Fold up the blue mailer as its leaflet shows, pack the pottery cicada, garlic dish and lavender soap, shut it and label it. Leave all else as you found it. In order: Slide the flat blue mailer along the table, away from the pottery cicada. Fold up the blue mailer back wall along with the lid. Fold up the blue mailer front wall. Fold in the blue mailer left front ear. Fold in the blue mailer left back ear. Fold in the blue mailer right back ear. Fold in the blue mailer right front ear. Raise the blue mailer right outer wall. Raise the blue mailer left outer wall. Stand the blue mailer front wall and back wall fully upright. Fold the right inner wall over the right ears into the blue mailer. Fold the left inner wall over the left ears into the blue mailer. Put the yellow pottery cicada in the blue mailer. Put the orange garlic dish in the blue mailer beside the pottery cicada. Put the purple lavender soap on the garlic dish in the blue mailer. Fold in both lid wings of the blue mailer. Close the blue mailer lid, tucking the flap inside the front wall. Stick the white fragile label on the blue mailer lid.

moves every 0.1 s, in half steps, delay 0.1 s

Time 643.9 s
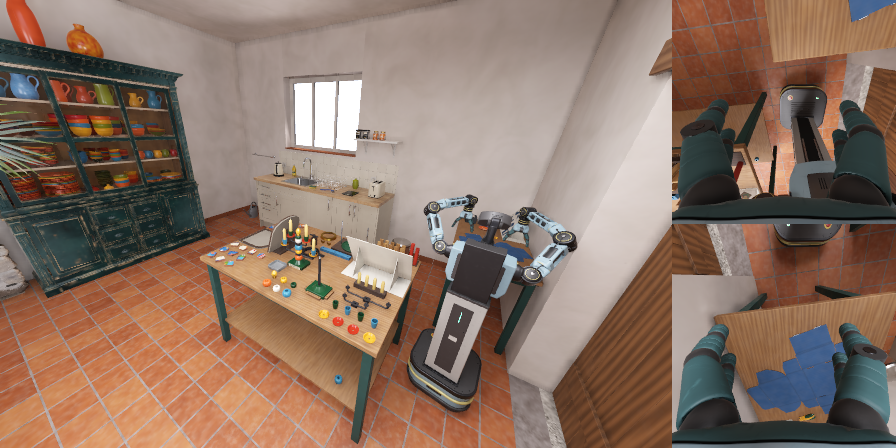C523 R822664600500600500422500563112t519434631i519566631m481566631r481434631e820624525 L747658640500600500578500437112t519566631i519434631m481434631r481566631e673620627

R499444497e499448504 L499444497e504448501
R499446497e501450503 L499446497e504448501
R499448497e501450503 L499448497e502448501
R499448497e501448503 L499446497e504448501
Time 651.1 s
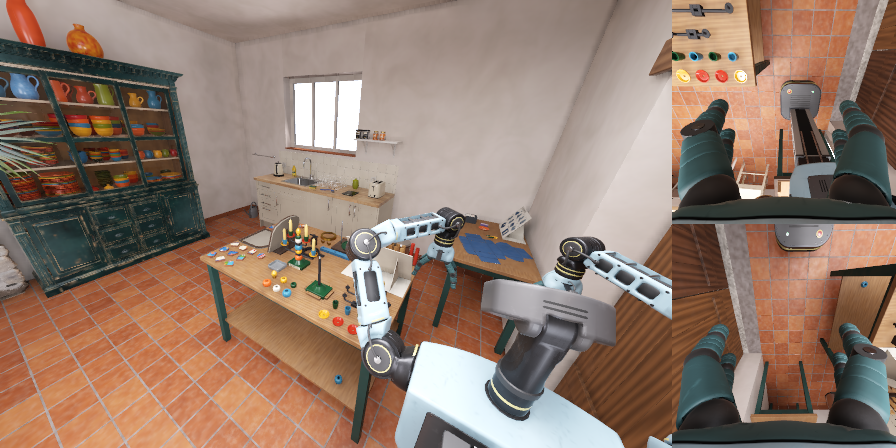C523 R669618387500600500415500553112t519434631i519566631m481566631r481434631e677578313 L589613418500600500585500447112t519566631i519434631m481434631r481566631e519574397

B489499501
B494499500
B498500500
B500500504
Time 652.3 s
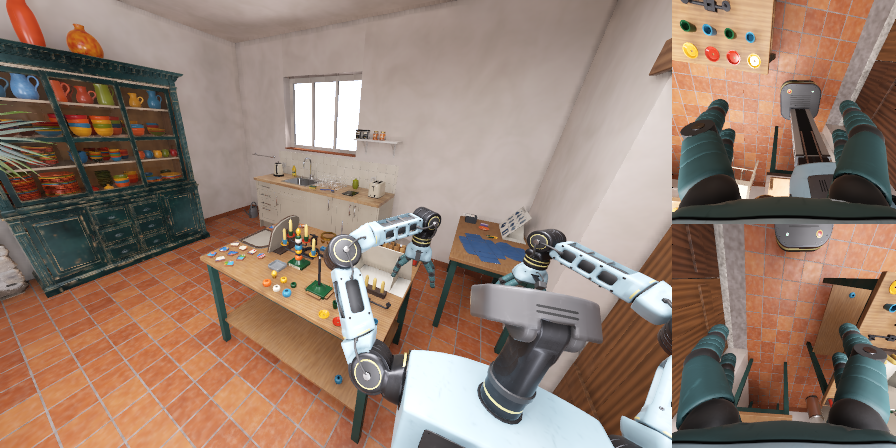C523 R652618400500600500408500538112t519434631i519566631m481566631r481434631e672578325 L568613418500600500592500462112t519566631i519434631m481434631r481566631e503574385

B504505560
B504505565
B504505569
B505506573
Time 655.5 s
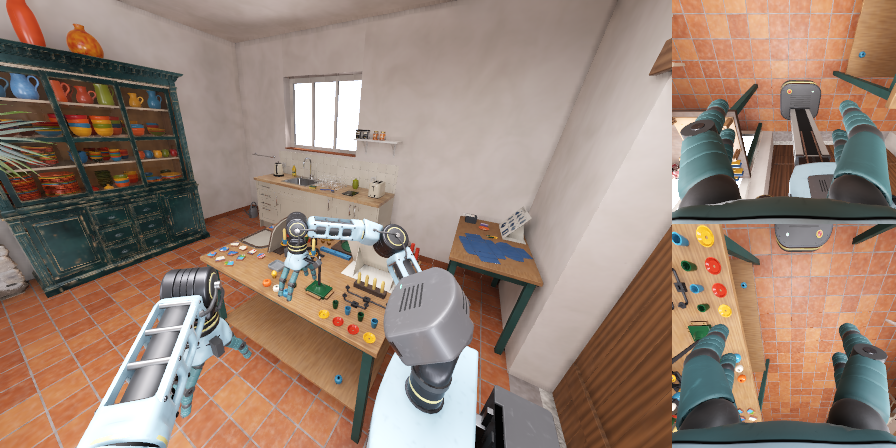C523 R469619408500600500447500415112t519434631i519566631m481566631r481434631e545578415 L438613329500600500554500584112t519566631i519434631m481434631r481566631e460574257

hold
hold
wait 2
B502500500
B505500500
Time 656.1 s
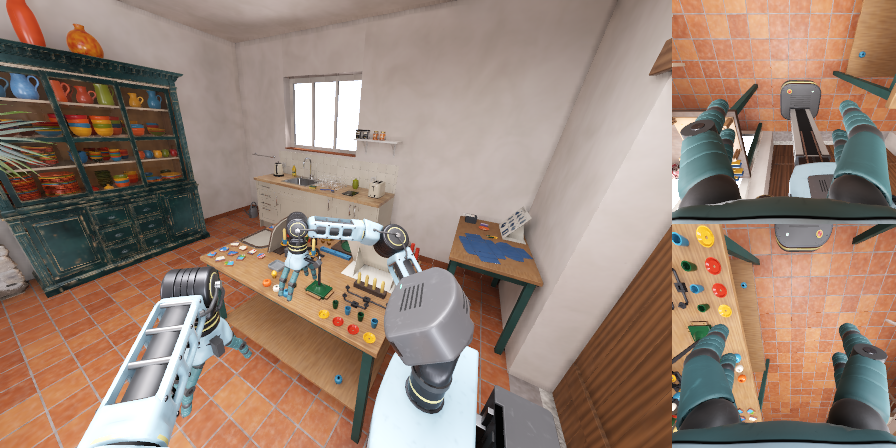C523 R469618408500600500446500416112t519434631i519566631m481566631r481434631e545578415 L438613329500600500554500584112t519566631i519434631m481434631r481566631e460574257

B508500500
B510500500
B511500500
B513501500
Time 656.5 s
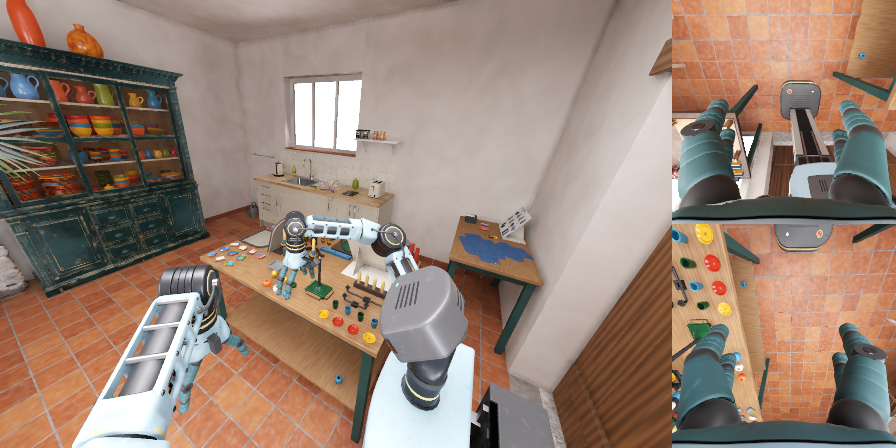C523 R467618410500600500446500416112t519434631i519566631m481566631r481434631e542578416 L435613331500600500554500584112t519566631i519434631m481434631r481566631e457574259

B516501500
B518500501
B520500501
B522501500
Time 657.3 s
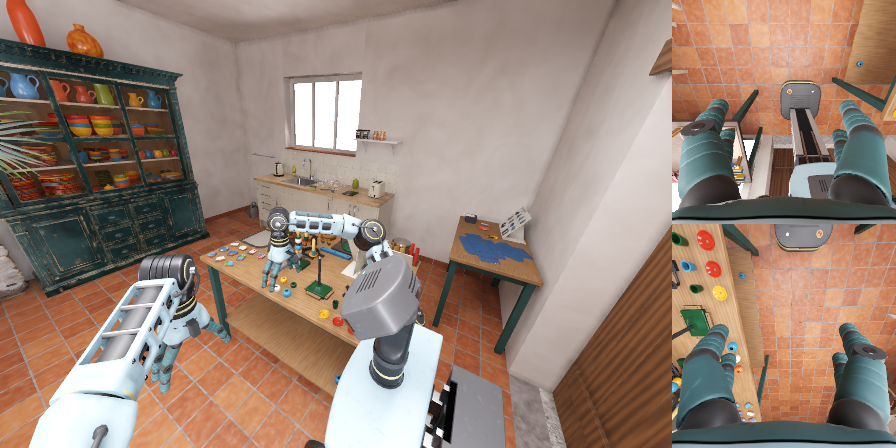C523 R452619418500600500447500415112t519434631i519566631m481566631r481434631e527578425 L421613339500600500554500584112t519566631i519434631m481434631r481566631e442574267

B532501501
B534501501
B536501500
B538501500
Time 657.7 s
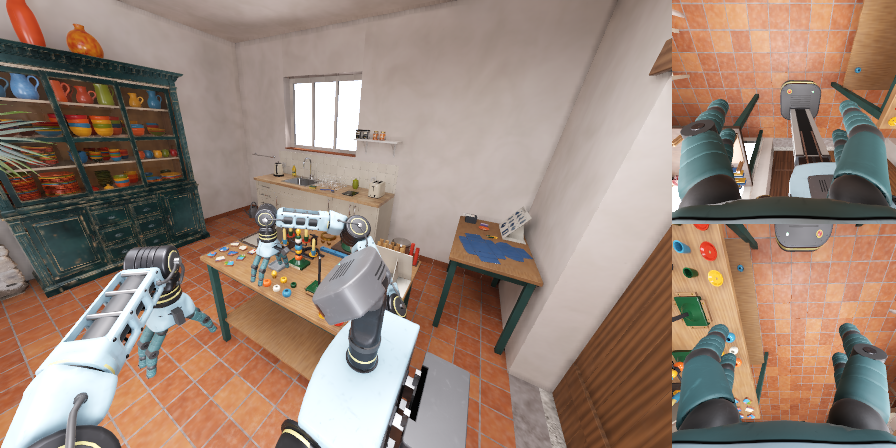C523 R440619425500600500447500415112t519434631i519566631m481566631r481434631e515578432 L409613346500600500553500585112t519566631i519434631m481434631r481566631e431574274

B539500500
B541500501
B543501501
B544501500
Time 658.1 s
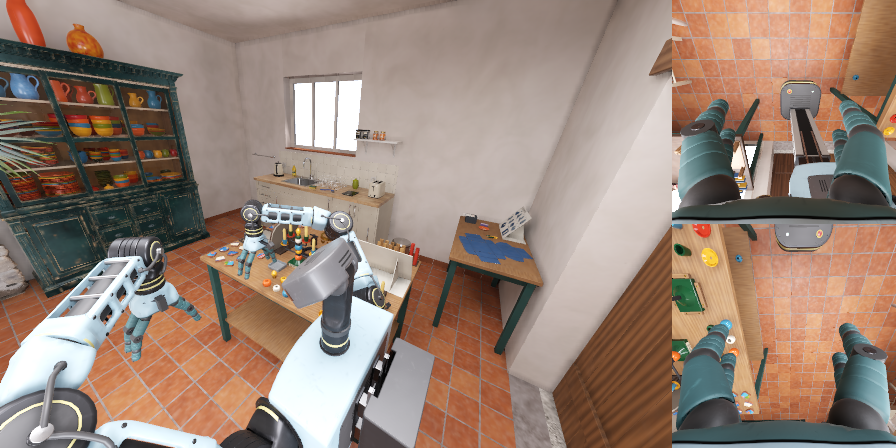C523 R425618434500600500447500415112t519434631i519566631m481566631r481434631e501578441 L394613355500600500553500585112t519566631i519434631m481434631r481566631e416574283

B546501500
B547501501
B549501501
B550501500
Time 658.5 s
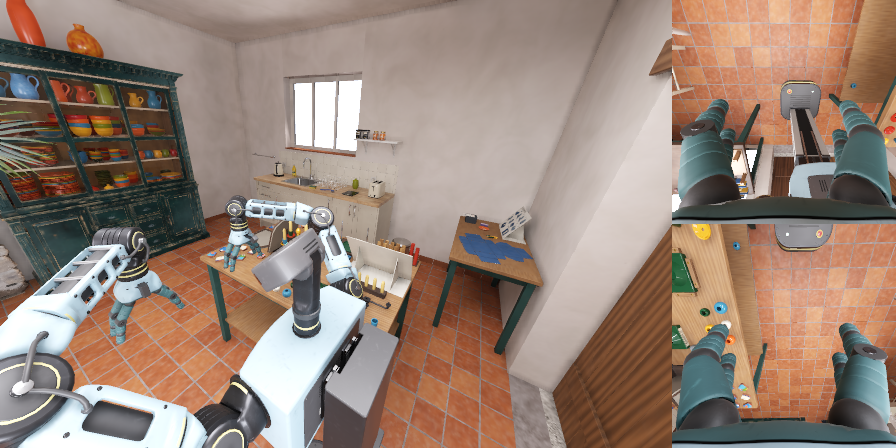C523 R408618444500600500447500415112t519434631i519566631m481566631r481434631e483578451 L377613365500600500553500585112t519566631i519434631m481434631r481566631e399574293

B551501500
B552501501
B554501501
B555502500
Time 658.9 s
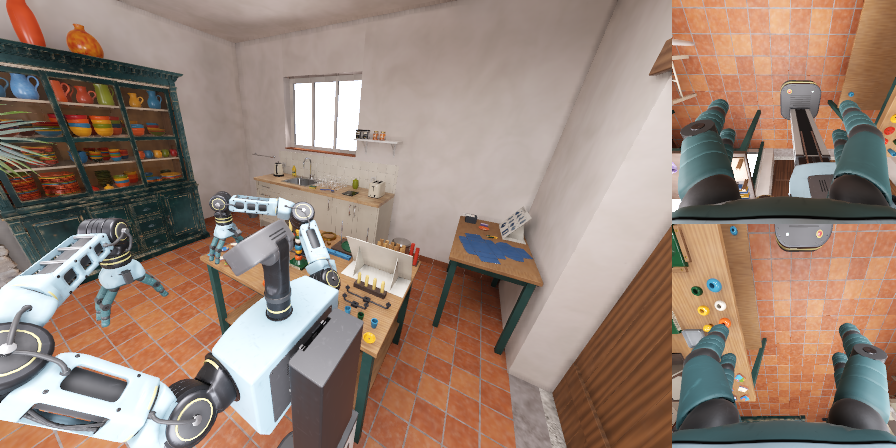C523 R389619456500600500447500415112t519434631i519566631m481566631r481434631e464578463 L358613376500600500553500585112t519566631i519434631m481434631r481566631e380574305

B555502500
B556501501
B557501501
B558501501
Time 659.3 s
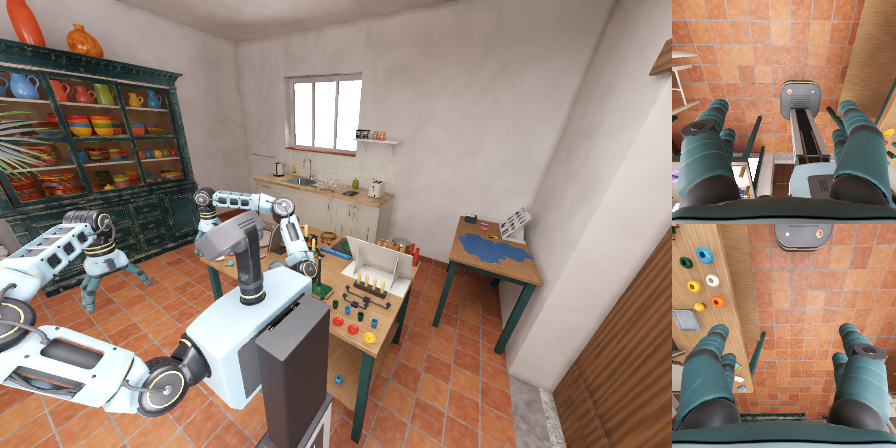C523 R368619468500600500447500415112t519434631i519566631m481566631r481434631e443578475 L337613388500600500553500585112t519566631i519434631m481434631r481566631e359574317

B559501500
B559501500
B560501500
B560501501
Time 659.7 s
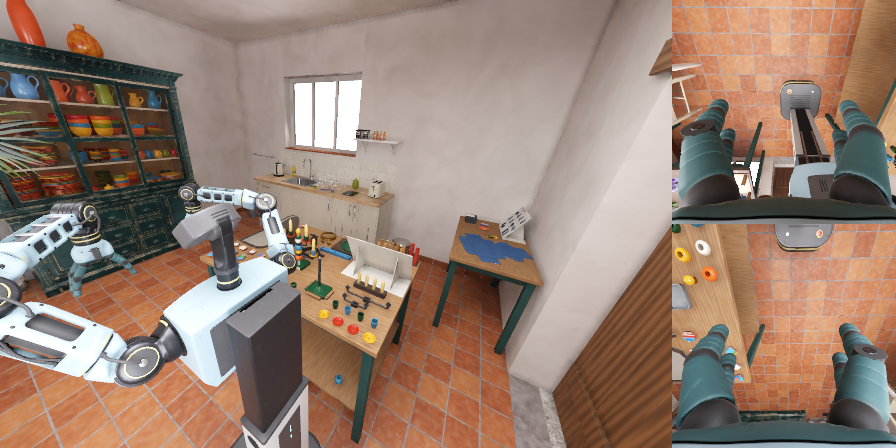C523 R346619481500600500447500415112t519434631i519566631m481566631r481434631e421578488 L315613401500600500553500585112t519566631i519434631m481434631r481566631e337574330

B561502501
B561502501
B561501501
B561501501
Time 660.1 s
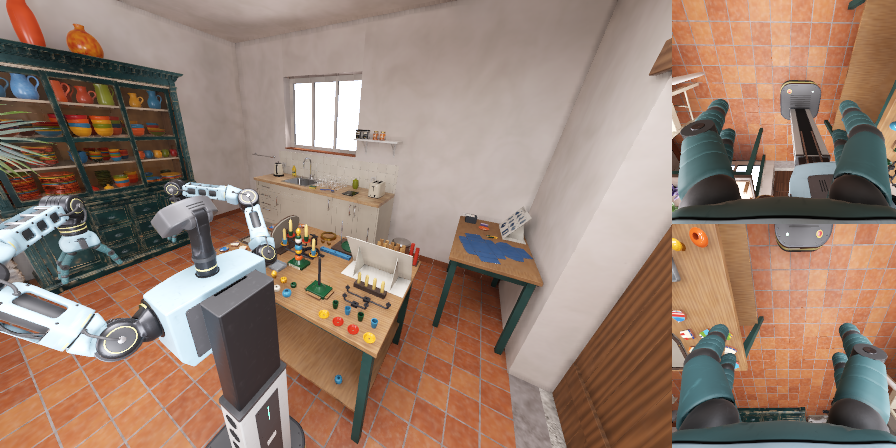C523 R322618494500600500448500415112t519434631i519566631m481566631r481434631e398578502 L292613415500600500553500585112t519566631i519434631m481434631r481566631e314574343

B561501500
B561501500
B561501501
B560502501
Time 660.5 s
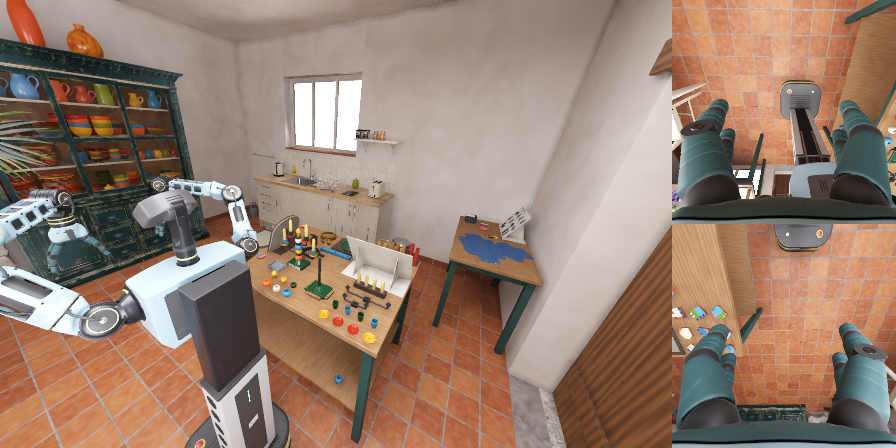C523 R299619508500600500448500415112t519434631i519566631m481566631r481434631e374578515 L269613428500600500553500585112t519566631i519434631m481434631r481566631e291574356

B560502501
B560501500
B560501500
B559501501
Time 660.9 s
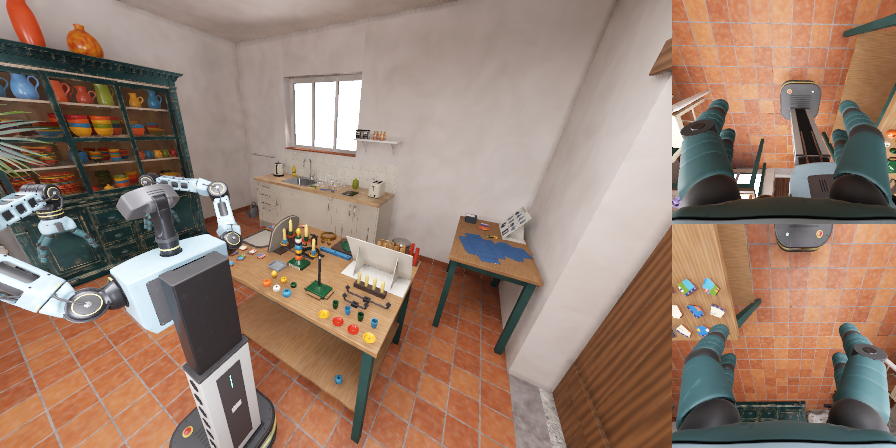C523 R276618520500600500448500415112t519434631i519566631m481566631r481434631e351578529 L246613441500600500552500585112t519566631i519434631m481434631r481566631e269574369

B558501501
B557501501
B557502500
B556502500
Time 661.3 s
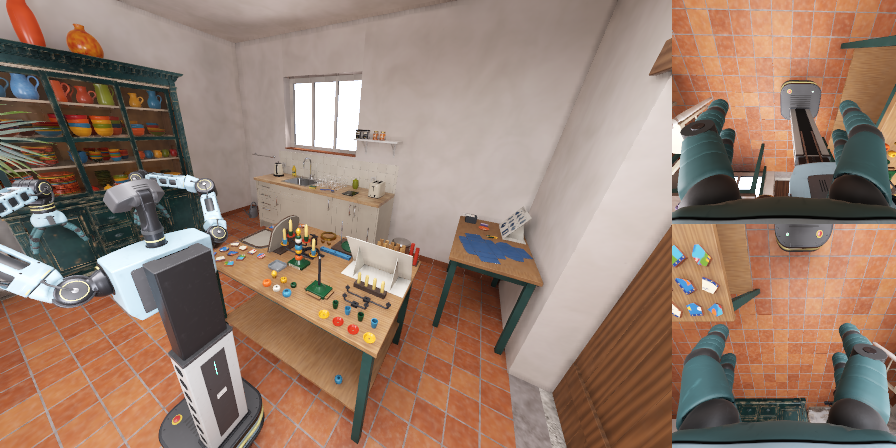C523 R254619534500600500448500415112t519434631i519566631m481566631r481434631e329578542 L224613454500600500552500585112t519566631i519434631m481434631r481566631e247574382

B555501500
B554501501
B553501501
B552501501
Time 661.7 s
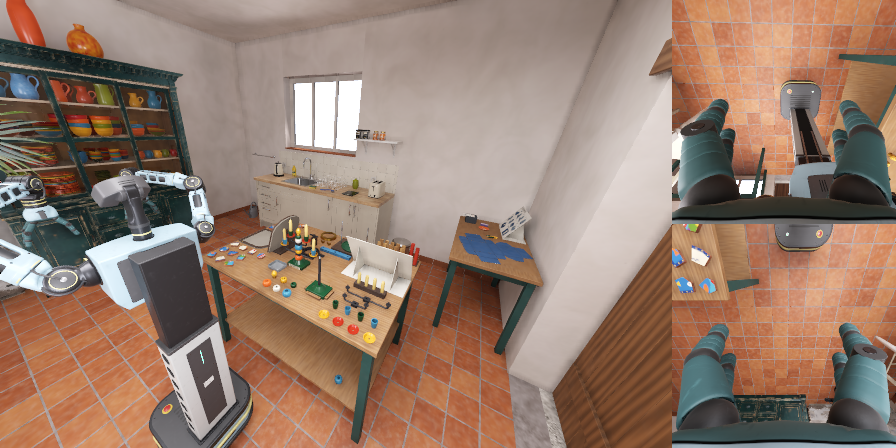C523 R233619545500600500448500414112t519434631i519566631m481566631r481434631e308578554 L202613466500600500552500585112t519566631i519434631m481434631r481566631e226574394

B551501500
B549501500
B548501501
B546501501
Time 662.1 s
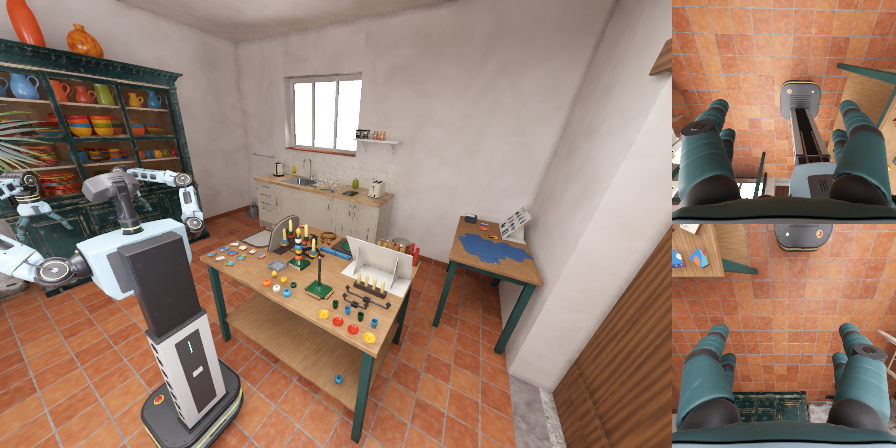C523 R213619557500600500448500414112t519434631i519566631m481566631r481434631e289578565 L183613477500600500552500585112t519566631i519434631m481434631r481566631e207574405

B545501500
B544501500
B542501501
B540501501
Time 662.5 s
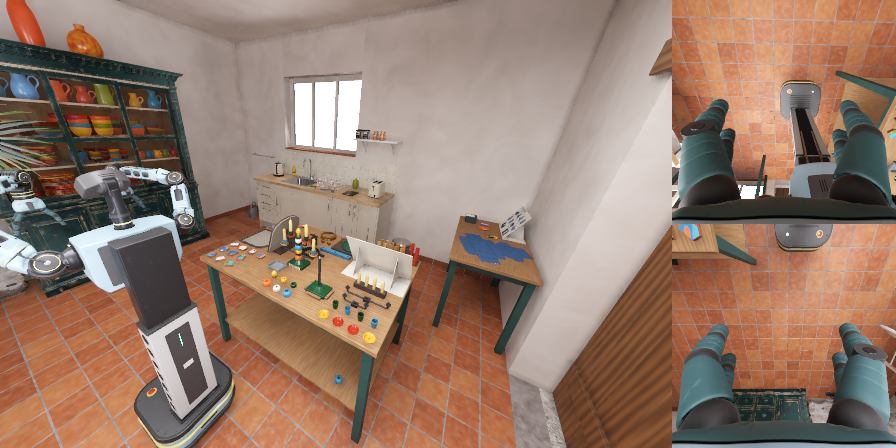C523 R196618566500600500448500414112t519434631i519566631m481566631r481434631e271578575 L166613486500600500552500586112t519566631i519434631m481434631r481566631e189574415

B538501500
B537501500
B535501500
B533500500
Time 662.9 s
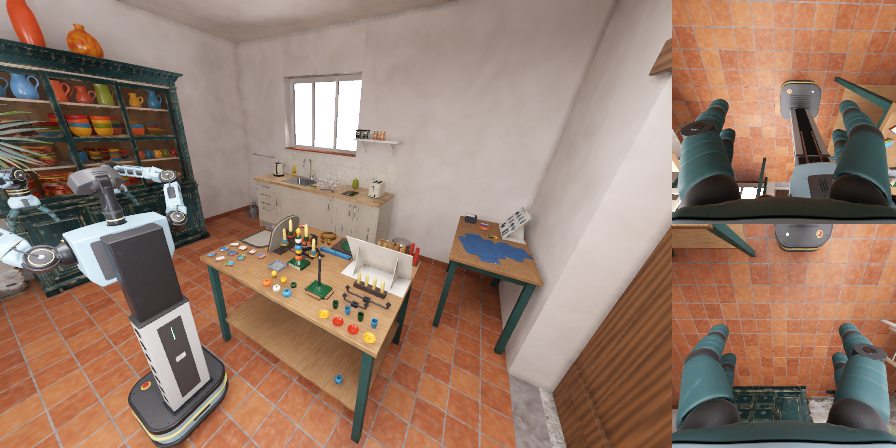C523 R181619575500600500449500414112t519434631i519566631m481566631r481434631e256578583 L151613495500600500552500586112t519566631i519434631m481434631r481566631e175574423

B531500500
B529501501
B527501501
B525500500
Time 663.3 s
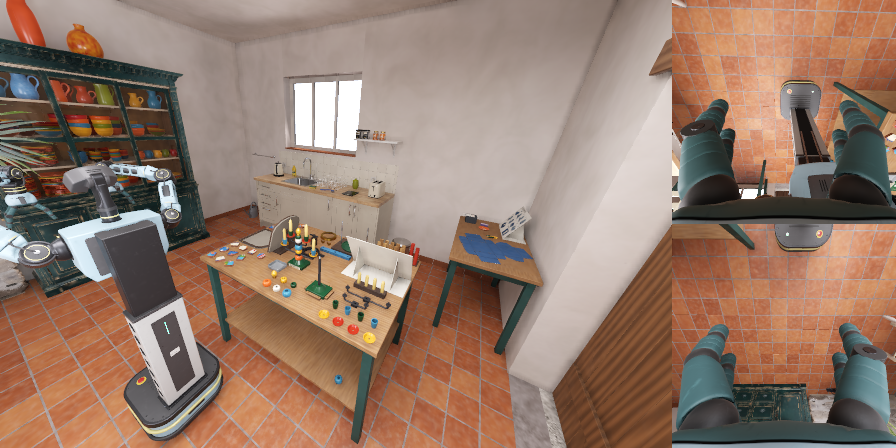C523 R169619582500600500449500414112t519434631i519566631m481566631r481434631e244578590 L139613502500600500552500586112t519566631i519434631m481434631r481566631e163574430

B523500500
B521501500
B519501500
B517500500
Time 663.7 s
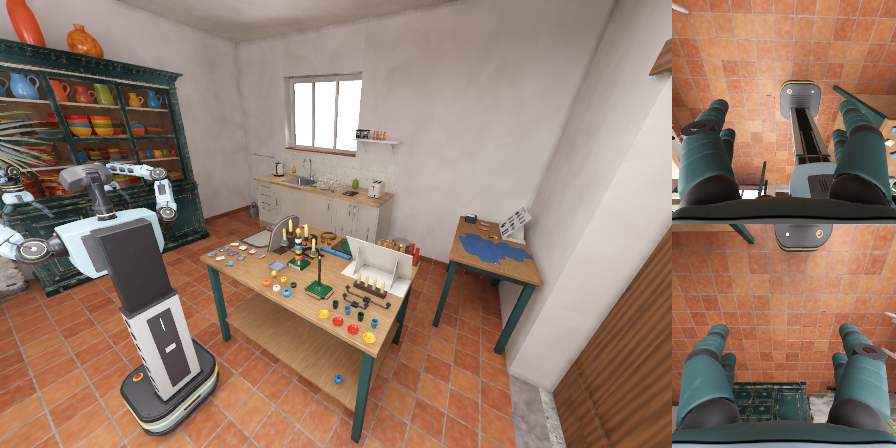C523 R160619587500600500449500414112t519434631i519566631m481566631r481434631e235578595 L130613507500600500551500586112t519566631i519434631m481434631r481566631e154574435

B515500501
B513500501
B510500500
B508500500
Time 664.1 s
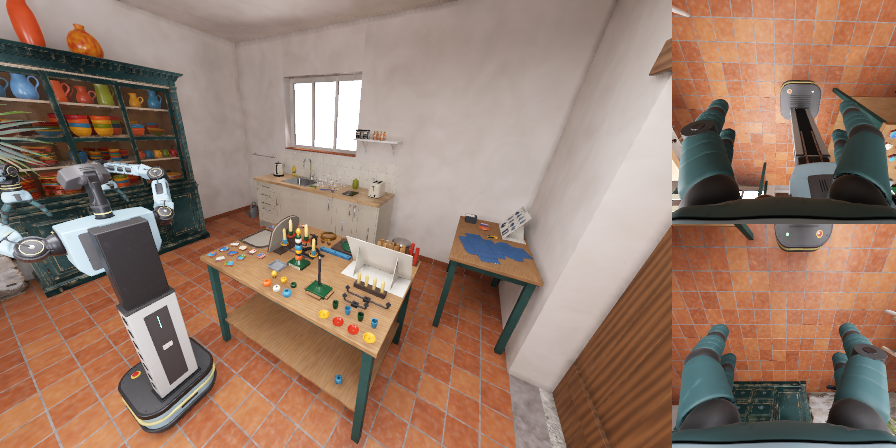C523 R154619590500600500449500414112t519434631i519566631m481566631r481434631e229578598 L124613510500600500551500586112t519566631i519434631m481434631r481566631e148574438

B506501500
hold
B501500500
B502499499
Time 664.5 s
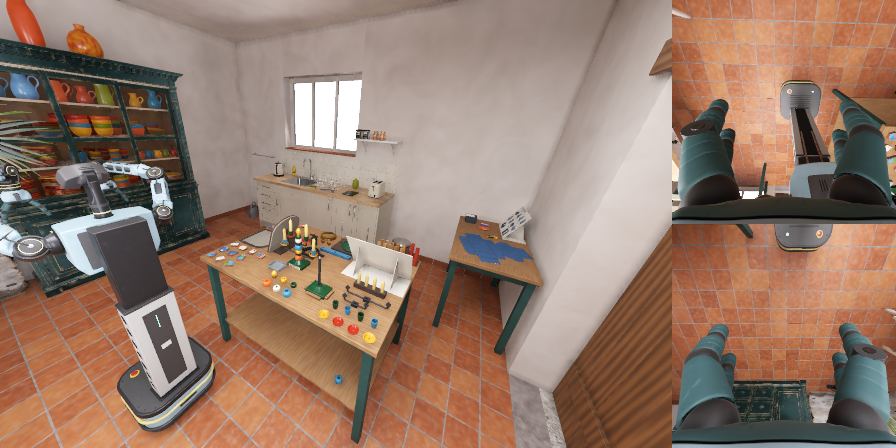C523 R152619591500600500449500414112t519434631i519566631m481566631r481434631e227578600 L122613511500600500551500586112t519566631i519434631m481434631r481566631e146574439

B504500497
B506500495
B509500493
B512499491
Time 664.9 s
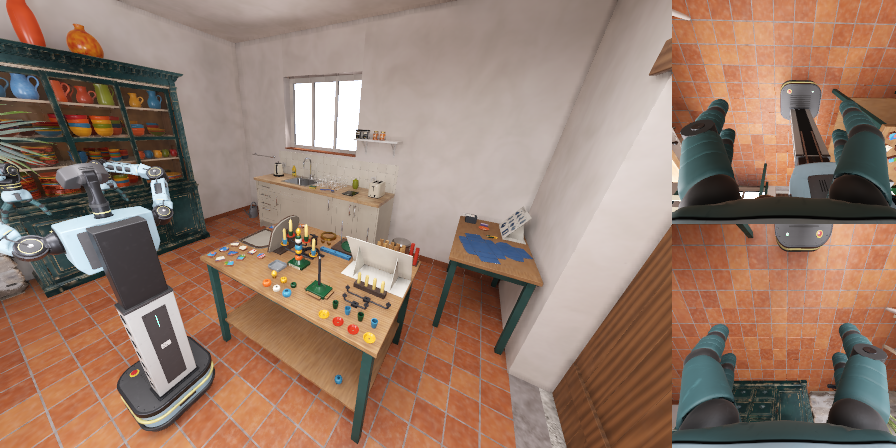C523 R152618592500600500448500415112t519434631i519566631m481566631r481434631e226578601 L121613513500600500552500585112t519566631i519434631m481434631r481566631e144574441

B515499489
B517499487
B520499485
B522499484
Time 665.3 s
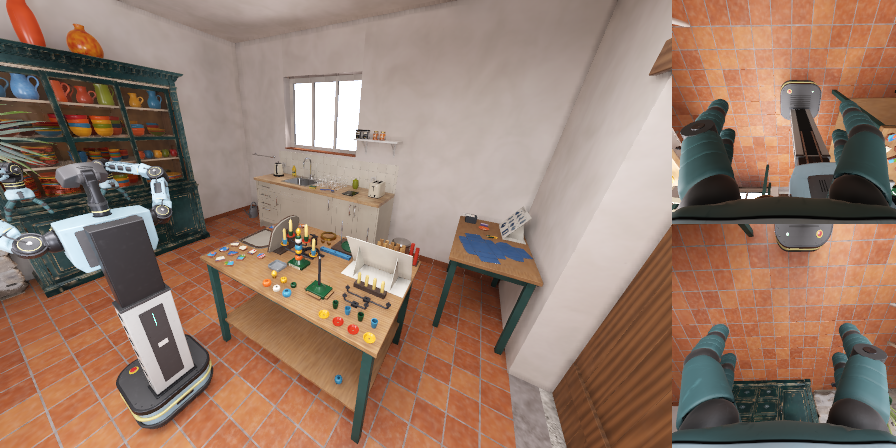C523 R149619599500600500445500416112t519434631i519566631m481566631r481434631e225578604 L117613520500600500555500584112t519566631i519434631m481434631r481566631e137574448

B524498482
B527498480
B530498478
B532498476
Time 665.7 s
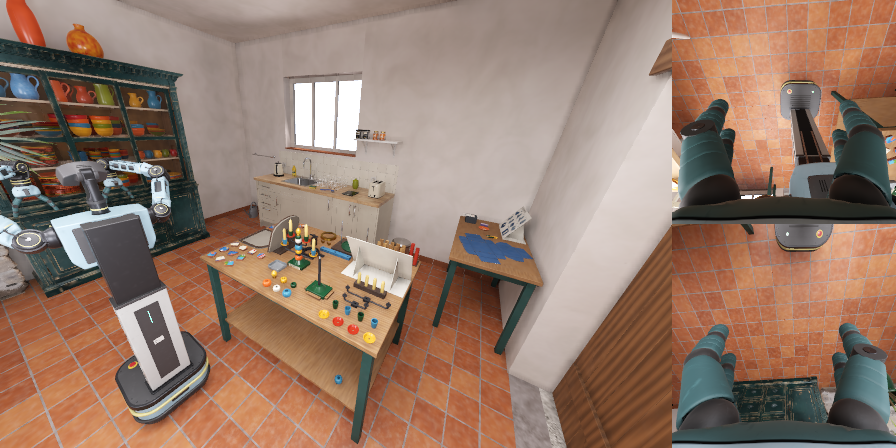C523 R147618609500600500441500419112t519434631i519566631m481566631r481434631e222578611 L110613532500600500559500581112t519566631i519434631m481434631r481566631e126574459

B534498474
B536497473
B538497472
B540497470
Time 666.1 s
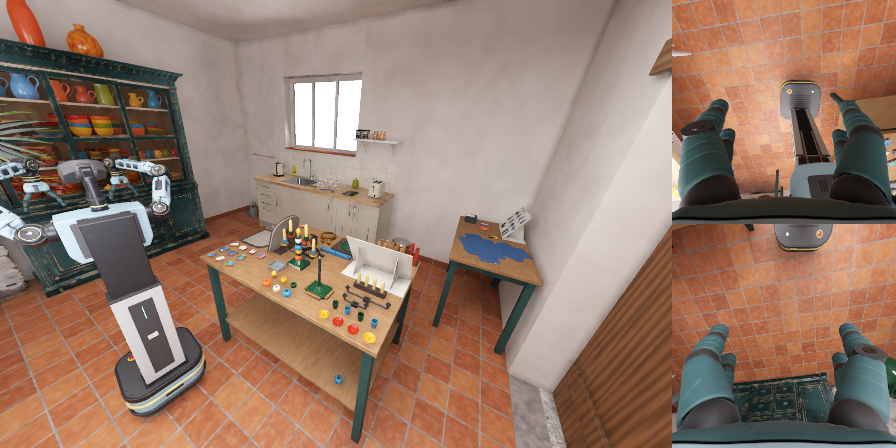C523 R143618625500600500435500424112t519434631i519566631m481566631r481434631e219578620 L101613551500600500565500576112t519566631i519434631m481434631r481566631e112574477

B542497468
B544497467
B546496466
B548496464
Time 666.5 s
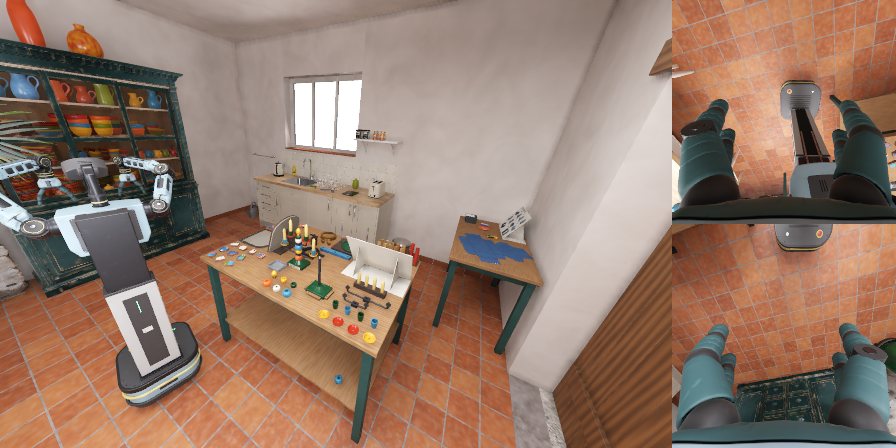C523 R142618644500600500428500431112t519434631i519566631m481566631r481434631e216578632 L092613574500600500572500569112t519566631i519434631m481434631r481566631e096574500

B549496463
B551496462
B552496461
B553496460
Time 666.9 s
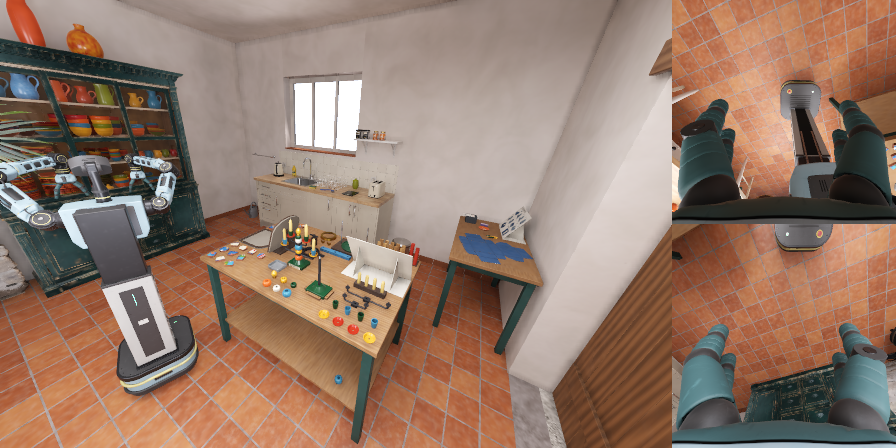C523 R142618666500600500421500439112t519434631i519566631m481566631r481434631e215578647 L084613603500600500580500561112t519566631i519434631m481434631r481566631e080574528

B554495459
B556495458
B557495458
B558495457
